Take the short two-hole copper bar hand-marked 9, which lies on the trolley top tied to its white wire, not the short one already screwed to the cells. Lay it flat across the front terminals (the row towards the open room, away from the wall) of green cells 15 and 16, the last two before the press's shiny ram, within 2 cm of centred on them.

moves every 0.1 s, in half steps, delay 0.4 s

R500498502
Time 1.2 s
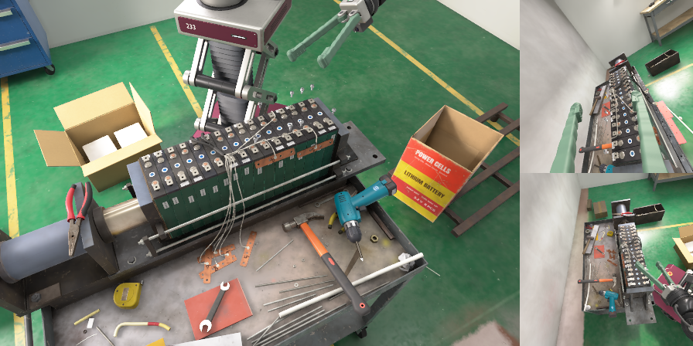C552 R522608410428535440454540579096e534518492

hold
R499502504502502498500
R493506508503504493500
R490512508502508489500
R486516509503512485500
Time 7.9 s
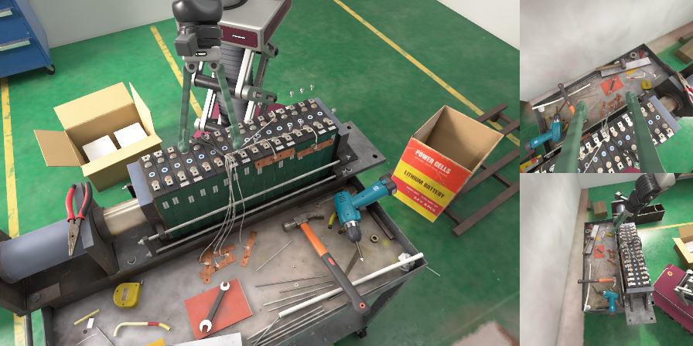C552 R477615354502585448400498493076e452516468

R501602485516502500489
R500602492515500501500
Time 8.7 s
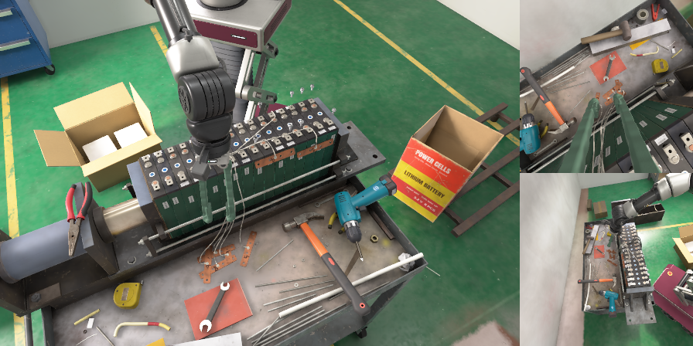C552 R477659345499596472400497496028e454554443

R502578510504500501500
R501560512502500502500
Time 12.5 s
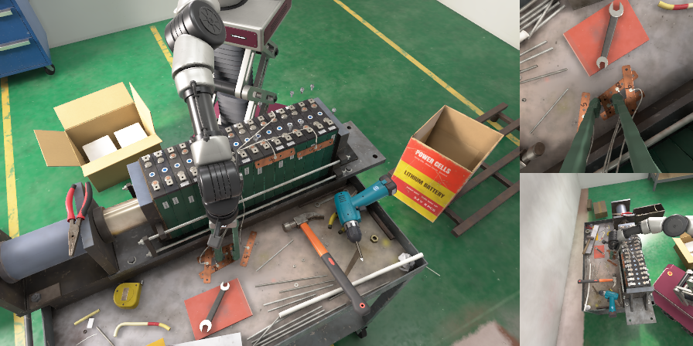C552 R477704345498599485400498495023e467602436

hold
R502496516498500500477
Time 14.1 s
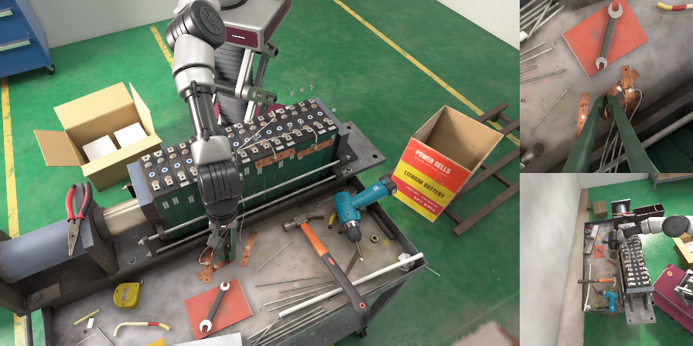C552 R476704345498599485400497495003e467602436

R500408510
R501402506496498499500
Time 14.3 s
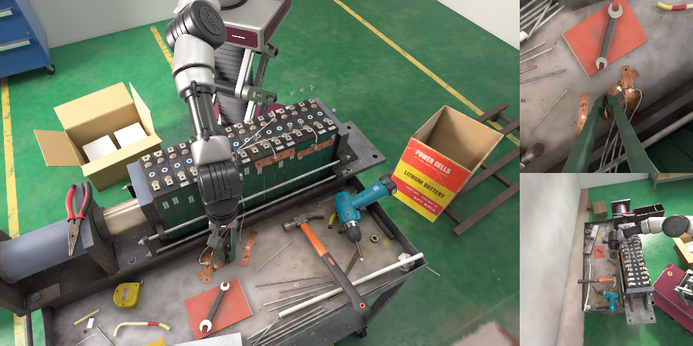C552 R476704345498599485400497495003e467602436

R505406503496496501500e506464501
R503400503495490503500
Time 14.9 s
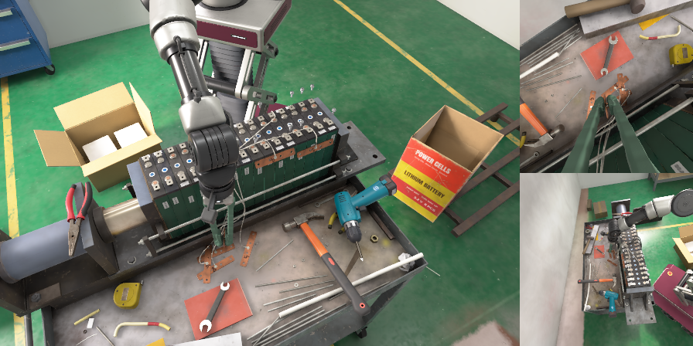C552 R477676344498598479400496492003e459572437

R502416508490466508500
R500416508490466508500
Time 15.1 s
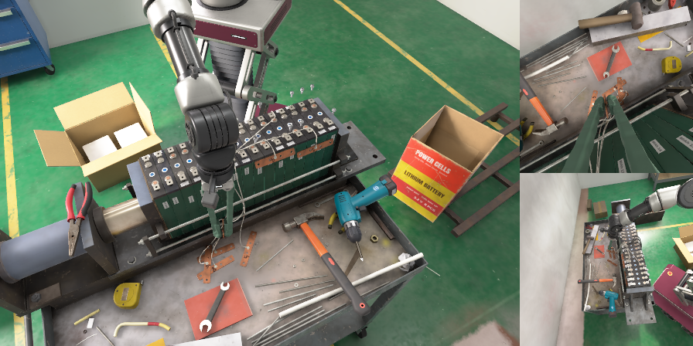C552 R477668344498597476401495485003e458568438

R500418510489466507500
R497426515487466507500
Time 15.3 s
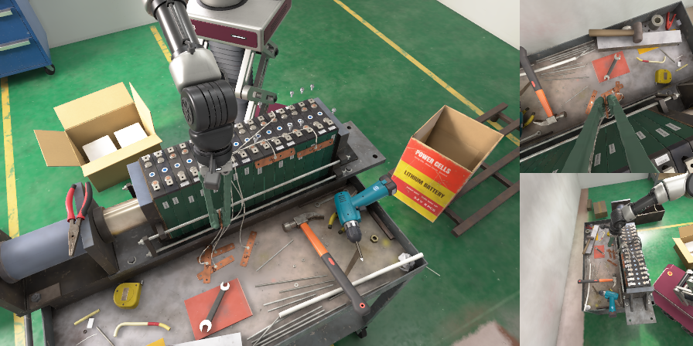C552 R477659345498596471404490473003e455558441

R489438517488466509500
R482452520490466508500
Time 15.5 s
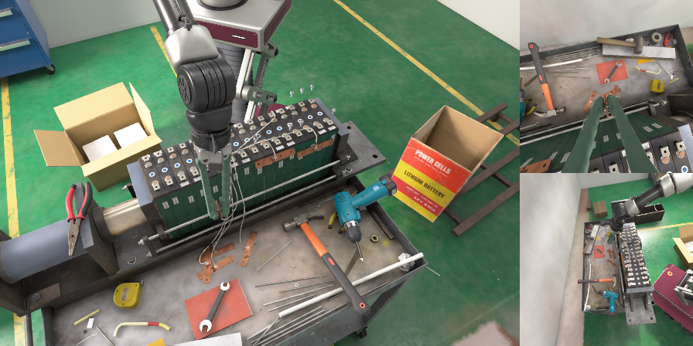C552 R477650345499594467409486462003e453551444

R479466523489466507500
R473476526489464507500
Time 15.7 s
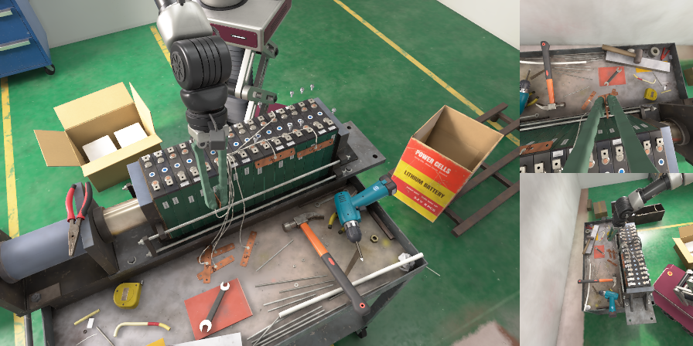C552 R476641346501593463415481451003e450545448

R470480529489464507500
R472482531491466506500
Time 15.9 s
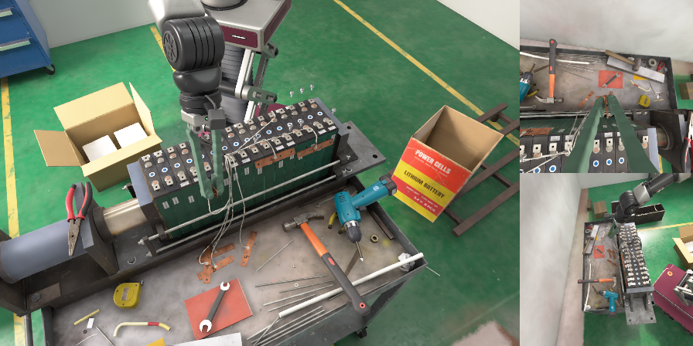C552 R475635348503591459422476442003e446539452

R472482529489466507500
R470484529489464507500
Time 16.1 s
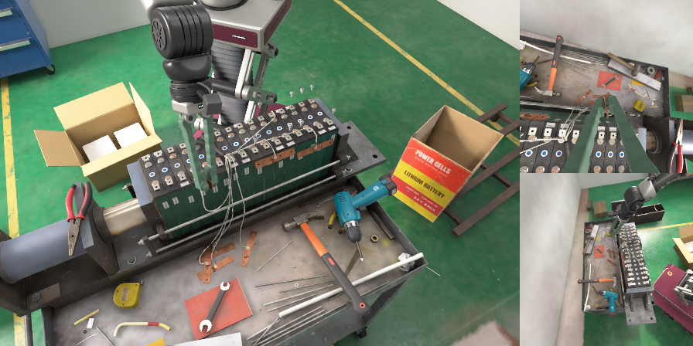C552 R472633350506589456431471433003e441536455

R470484529489464507500
R470486531492466508500
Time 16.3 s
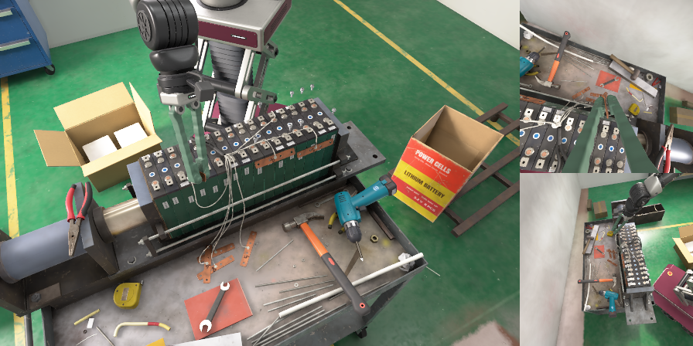C552 R469631353510588453442467426003e435534460

R472488531492466508500
R470494531493464508500
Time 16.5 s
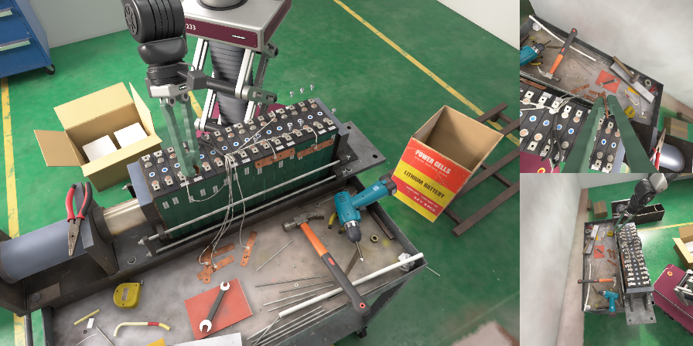C552 R465629356513586451452462420003e430533464

R465500535495464507500
R465506536500464508500
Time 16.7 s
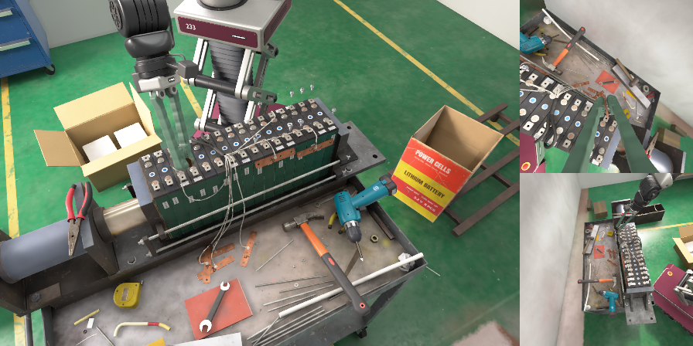C552 R462628359518585450465458416003e423533468

R467512536502462510500
R467516536504464509500
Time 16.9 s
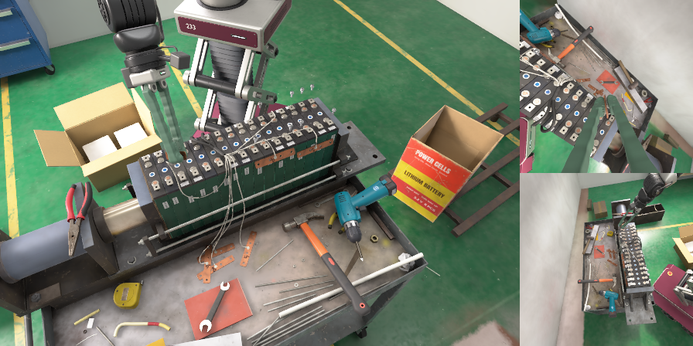C552 R459627362521584450477455414003e417535472

R465518535504464509500
R465516535502466510500
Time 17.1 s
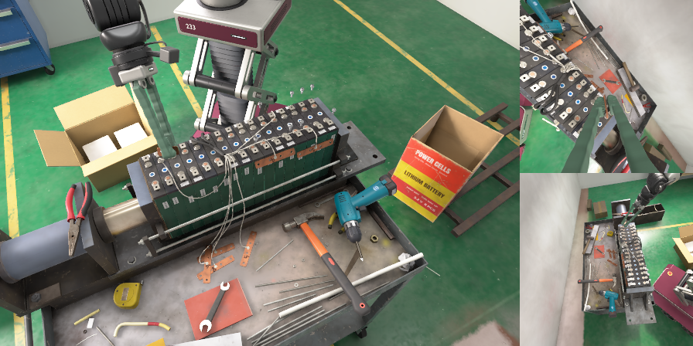C552 R453627367526584453494453412003e407541477

R467516534502466510500
R476512528502474508500
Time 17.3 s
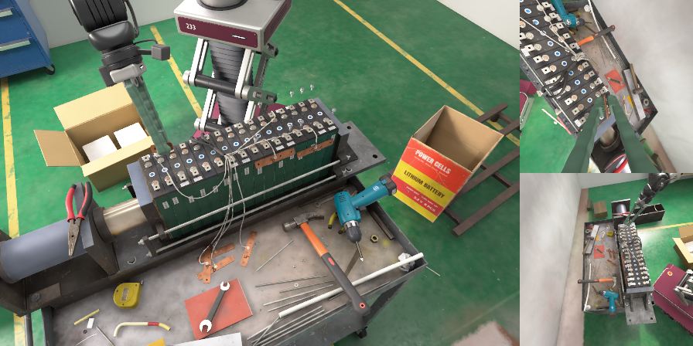C552 R451629369529586457504454411003e404544478

R484508520503482505500
R492502512
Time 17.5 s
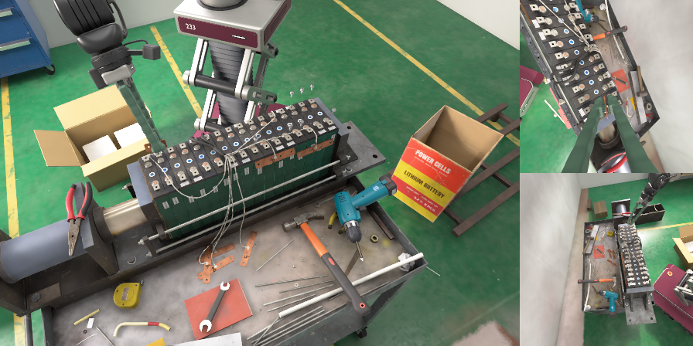C552 R446632374531588463520456413003e398551481

hold
hold
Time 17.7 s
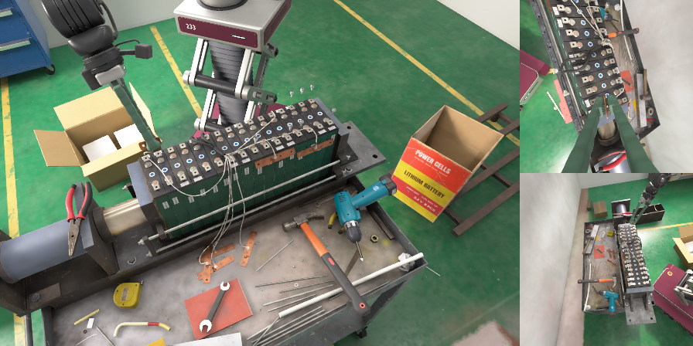C552 R443633376532588467529457415003e397552482

hold
hold
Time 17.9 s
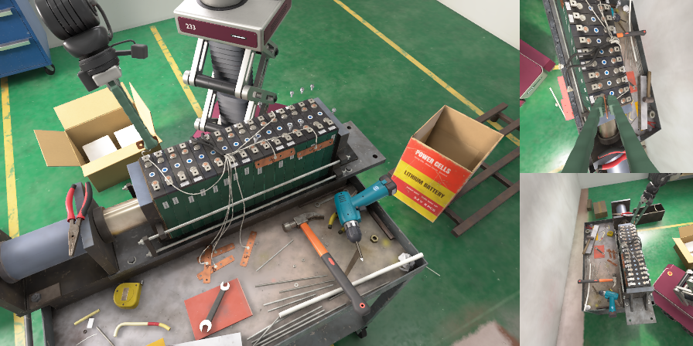C552 R442634378533589469535458416003e395554482

R502510500498496502500
R502522498497494503500
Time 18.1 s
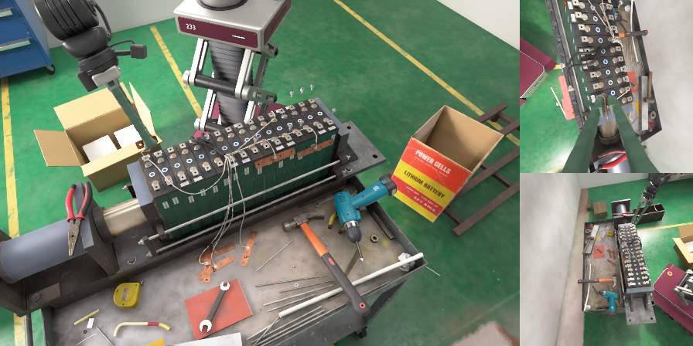C552 R441634378533589470535459416003e395555482

R503528497497494503500
R502524500498496502500
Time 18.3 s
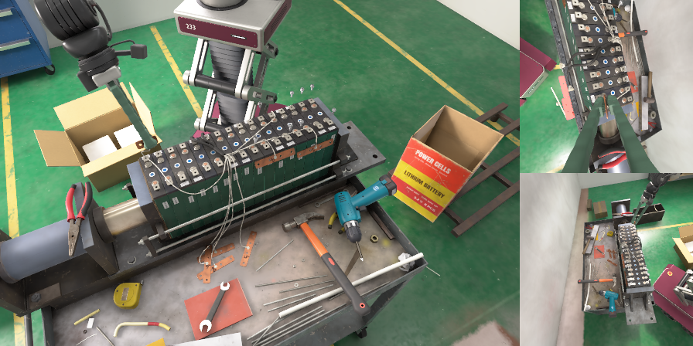C552 R441634378533589470535459416003e395555482

R502518502498498502500
R500512502
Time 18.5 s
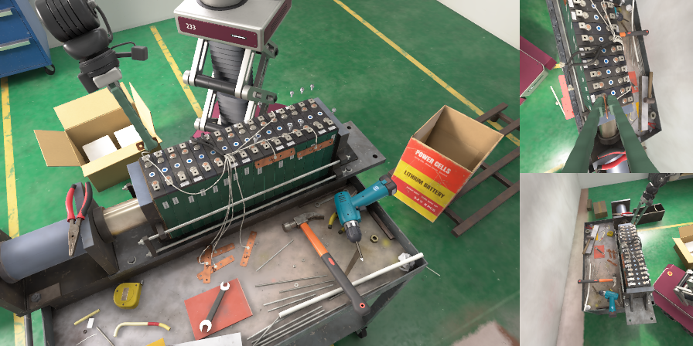C552 R441636378532590470537459417003e395555482

R501506504
hold
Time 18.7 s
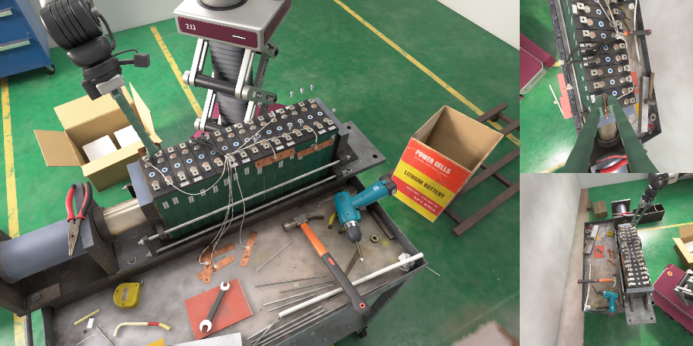C552 R442639377532590470539458418003e395557481

hold
R501498504500500500510
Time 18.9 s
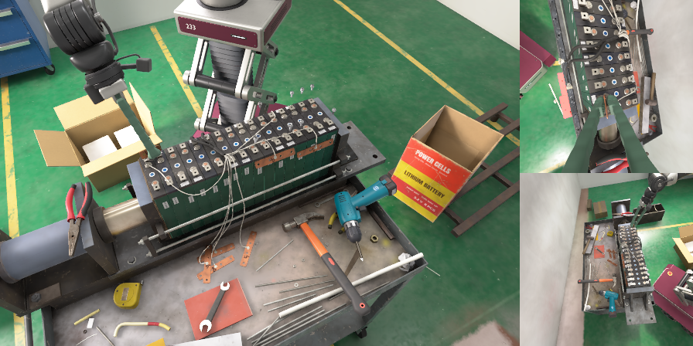C552 R442641377532590469539458418003e395558480

R500498502500500500506
R501498504
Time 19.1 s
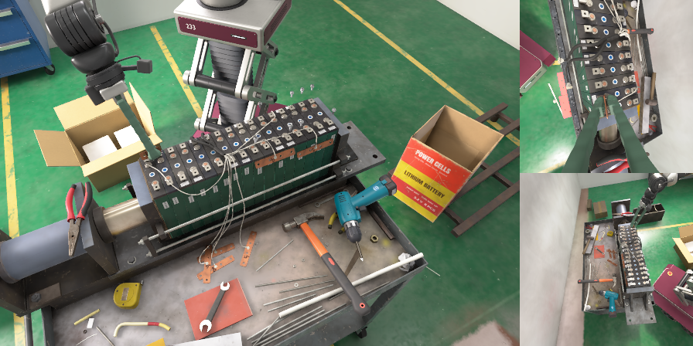C552 R442642377532590469539458418003e395559480

hold
R501500504500500500509
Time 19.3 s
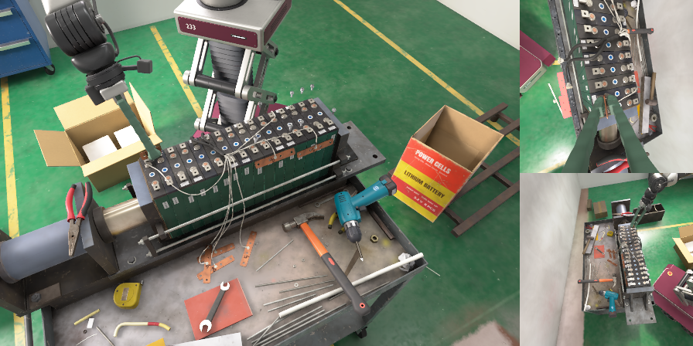C552 R442642377532590469539458418003e395559480

R501498504
R499498506502500502514
